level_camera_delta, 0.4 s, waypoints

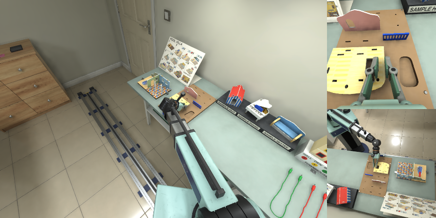R 154 755 668, 61 61 51, 65 0 -76, 14. Base. Camera 789, 0 77 64, 100 0 0

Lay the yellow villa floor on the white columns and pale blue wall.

R493467509500500500486 B500500500
